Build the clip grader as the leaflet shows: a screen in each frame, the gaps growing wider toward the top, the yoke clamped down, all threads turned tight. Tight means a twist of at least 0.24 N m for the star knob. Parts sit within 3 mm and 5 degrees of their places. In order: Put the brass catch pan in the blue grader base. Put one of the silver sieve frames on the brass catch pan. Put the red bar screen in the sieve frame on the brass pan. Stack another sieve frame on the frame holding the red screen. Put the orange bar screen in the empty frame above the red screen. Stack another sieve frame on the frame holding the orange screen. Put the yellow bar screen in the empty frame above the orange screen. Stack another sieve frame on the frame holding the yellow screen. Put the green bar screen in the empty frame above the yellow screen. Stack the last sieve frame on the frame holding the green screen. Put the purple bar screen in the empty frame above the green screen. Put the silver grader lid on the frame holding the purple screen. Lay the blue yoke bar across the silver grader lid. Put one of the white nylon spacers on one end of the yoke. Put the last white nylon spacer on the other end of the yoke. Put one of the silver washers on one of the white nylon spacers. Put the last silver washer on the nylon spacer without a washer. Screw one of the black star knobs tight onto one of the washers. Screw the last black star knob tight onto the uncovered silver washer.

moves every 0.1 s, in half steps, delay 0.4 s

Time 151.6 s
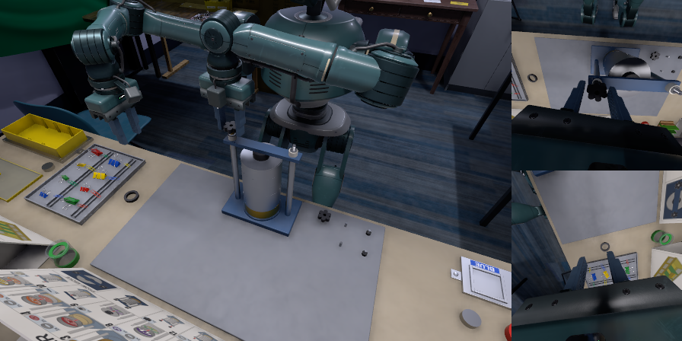C544 R424607391500600500460500408037e413560465 L486598386500600500583500445041e558558367

L500500500500388500500
L502500501500386500500e505472512
L500498500499386502500
L500498500499386502500
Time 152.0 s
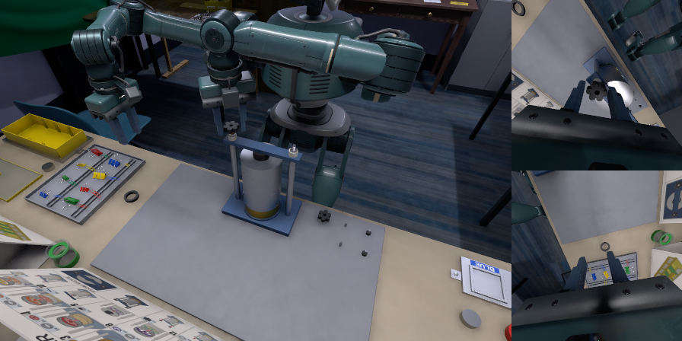C544 R424607391500600500460500408037e413560465 L486598386500600500594500534041e559553368

L500500500500386500500
L500502500500388500500
L500500500500386500500e502470520
L499500502500386500500
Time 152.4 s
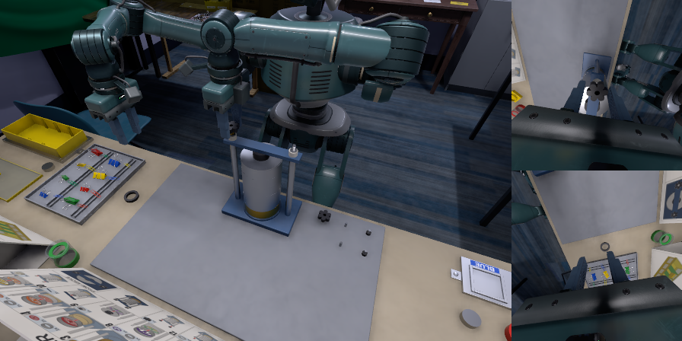C544 R424607391500600500460500408037e413560465 L486598386500600499538501593041e560548371

L500498500500386500500
L500500500500388500500
L500500500498388499500
L500500500498388499500e499468530
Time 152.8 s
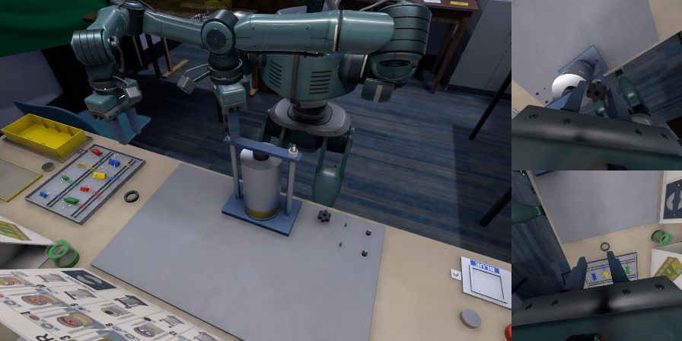C544 R424607391500600500460500408037e413560465 L486598386500600500457500590041e561543374

L500500500500386500500
L500498500500386500500
L500500500500390500500
L500500500498400499500
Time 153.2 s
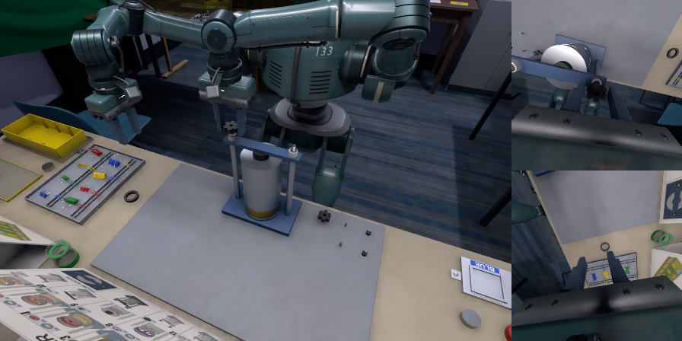C544 R424607391500600500460500408037e413560465 L486598386500600500408500539041e561537378

L502500501498416499500
L500498500500450500500
L500500500
L500500500500498500500
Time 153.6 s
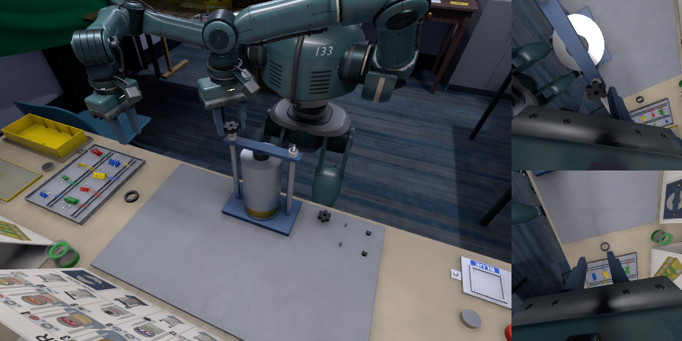C544 R424607391500600500460500408037e413560465 L486598386500600500413500451041e561531385

L500500500500500500460
L500500500
hold
hold
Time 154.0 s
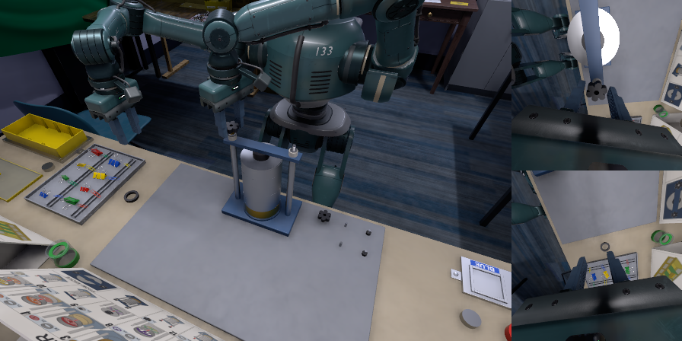C544 R424607391500600500460500408037e413560465 L486598386500600500432500427041e560528388

hold
hold
L500502500500546500500
L500502500500592500500
